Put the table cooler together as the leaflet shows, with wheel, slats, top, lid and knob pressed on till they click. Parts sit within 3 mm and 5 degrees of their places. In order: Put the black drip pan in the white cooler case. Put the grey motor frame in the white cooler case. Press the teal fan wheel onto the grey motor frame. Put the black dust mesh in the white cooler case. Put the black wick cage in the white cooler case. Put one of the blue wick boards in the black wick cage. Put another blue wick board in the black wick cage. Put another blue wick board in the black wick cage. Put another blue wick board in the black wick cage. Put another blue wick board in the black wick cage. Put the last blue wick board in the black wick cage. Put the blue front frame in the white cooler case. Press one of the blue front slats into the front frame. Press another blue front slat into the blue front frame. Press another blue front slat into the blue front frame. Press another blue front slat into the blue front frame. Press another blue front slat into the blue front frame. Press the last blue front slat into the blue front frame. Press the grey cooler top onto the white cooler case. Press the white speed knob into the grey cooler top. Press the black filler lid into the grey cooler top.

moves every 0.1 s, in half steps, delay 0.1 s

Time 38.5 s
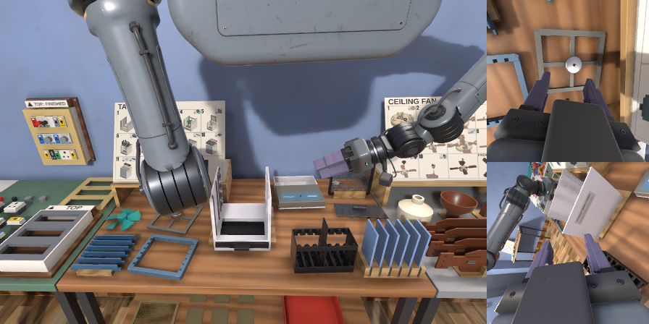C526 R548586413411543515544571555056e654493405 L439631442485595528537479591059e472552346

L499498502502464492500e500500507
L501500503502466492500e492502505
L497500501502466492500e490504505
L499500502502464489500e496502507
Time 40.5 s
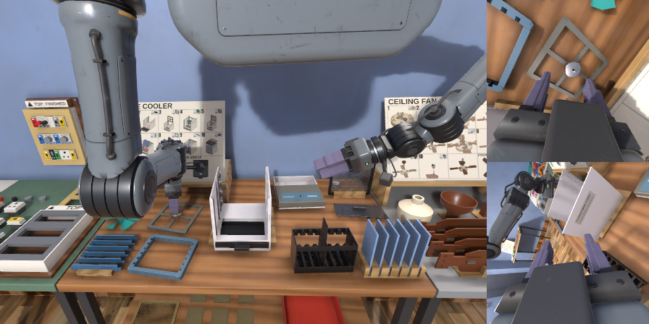C526 R548586413411543515544571555056e654493405 L438630443484596523479474594059e448553343

Le441490504
L499500502500488496500e471496506
L499500502502474492500
L503502502504466490500
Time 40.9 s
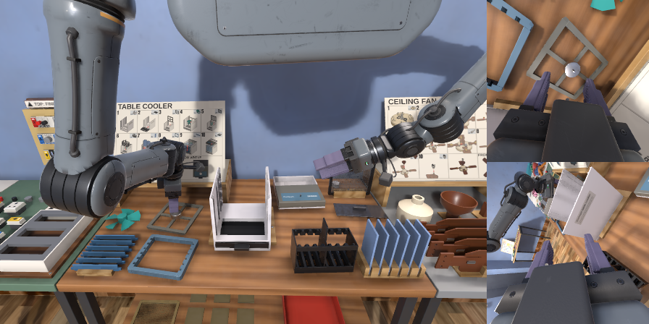C526 R548587413411543515544571555056e654493405 L437630443485596522472474593059e438552344

L502502501502464489500
L498502503502464489500
L498502503502464492500
L498502503502464492500
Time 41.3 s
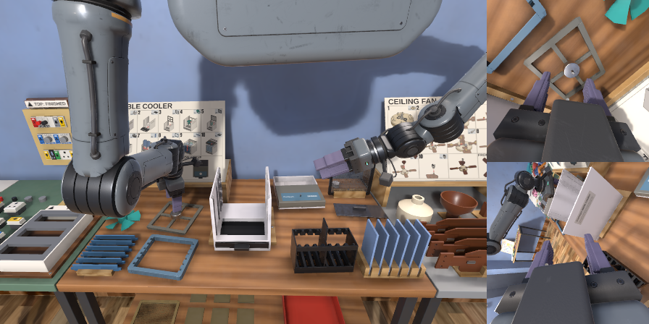C526 R548586413411543515544571555056e654493405 L438631443486597520446476581059e446553345

L500502504504464490500
L500502504504466490500e524502510
L500502504501466491500
L497502505501464491500
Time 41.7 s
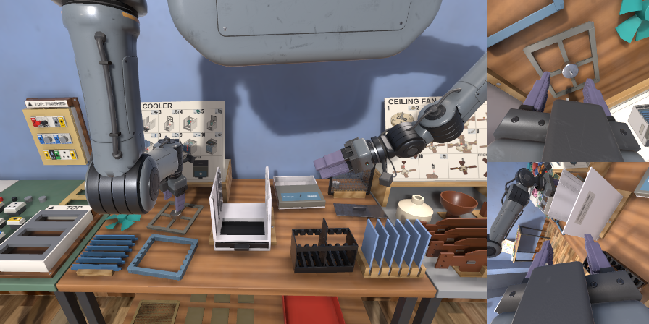C526 R548586413411543515544571555056e654493405 L437631444488597519425479563059e452554348

L499502506502464492500
L500504504502464492500
L498504503504464490500
L500504504504464490500
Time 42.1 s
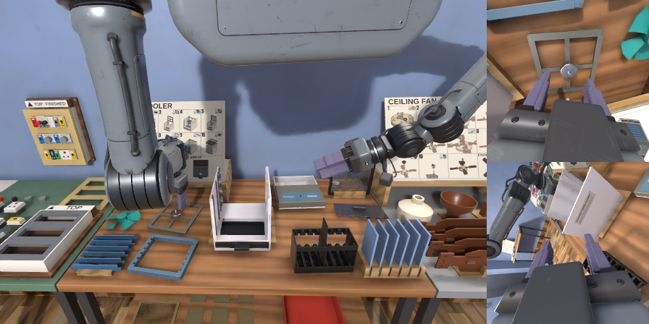C526 R548587413411543515544571555056e654493405 L437632445489598517411483543059e457554350

L499504506501464491500
L499504506501464491500
L499506506502466492500e521500515
L500508504502466492500
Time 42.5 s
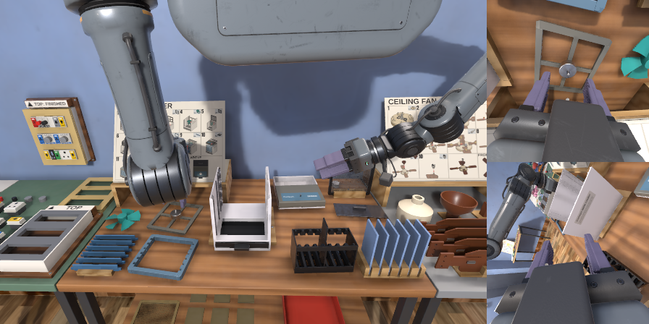C526 R548586413411543515544571555056e654493405 L437633447493598516401490513059e465554355

L497506505502464492500
L500506507504464490500
L501510503501468491500e517496515
L501508503501474494500e502500508
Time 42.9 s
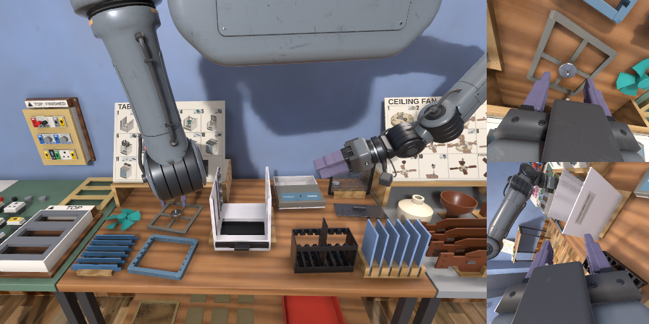C526 R548586413411543515544571555056e654493405 L437634448495598517401496489059e470553358

L499504502502482497500e499500502
L500504500
L500502500498498499500
hold
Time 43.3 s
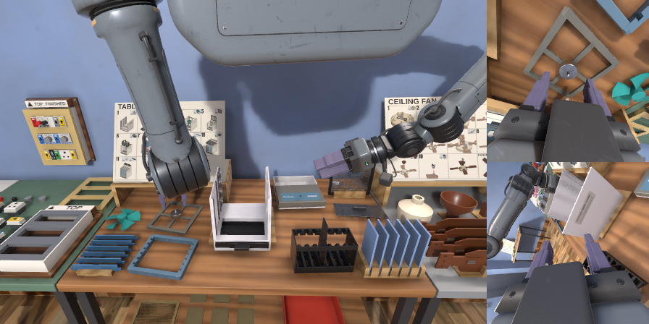C526 R548586413411543515544571555056e654493405 L437636448496598517403500475059e470553360

L500500500500500500500
hold
L500500500
hold
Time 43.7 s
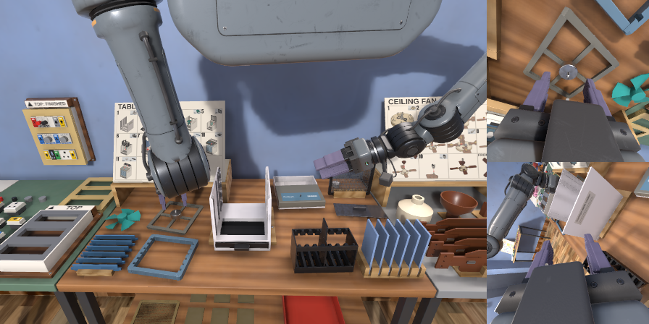C526 R548586413411543515544571555056e654493405 L437636448496599516403500475059e470553360

hold
L498498499
hold
L499500502
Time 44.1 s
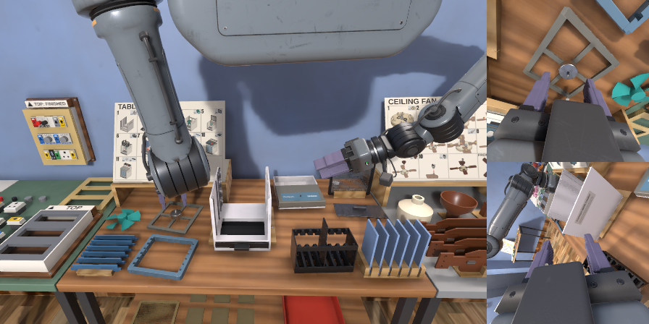C526 R548586413411543515544571555056e654493405 L436636448496599517403500475059e470553360

hold
L500500500
L500506500
L498530503
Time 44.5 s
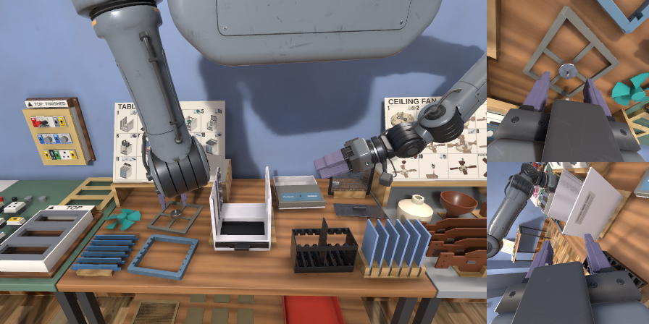C526 R548586413411543515544571555056e654493405 L436636448496599516403500475059e470553360

L498548508
L499546509502500501500
L499536506
L500526504
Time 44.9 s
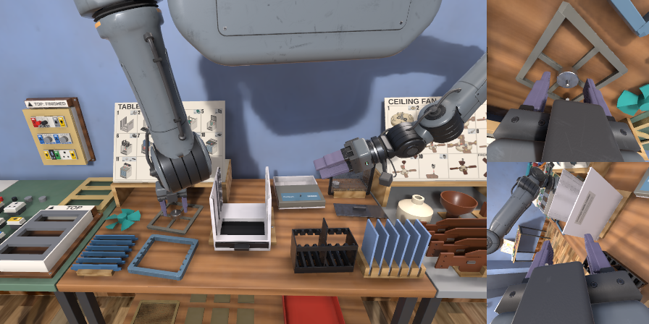C526 R548586413411543515544571555056e654493405 L436646450495598517403500475059e470553366

L499516502e492502505
hold
hold
L500500500
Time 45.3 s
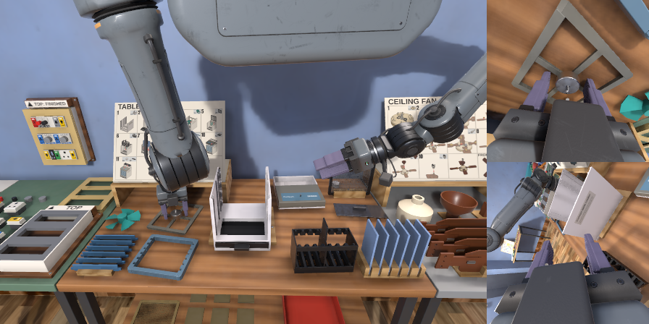C526 R548586413411543515544571555056e654493405 L436648450495598517403500475059e469553366

L500500500501500498468
hold
hold
hold
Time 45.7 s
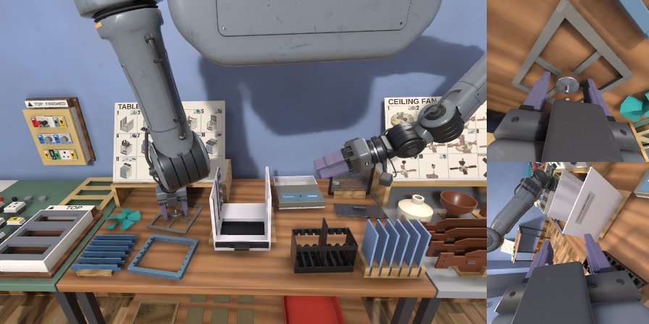C526 R548586413411543515544571555056e654493405 L436648450496598518403501475059e469553366

hold
hold
hold
hold
L500496500
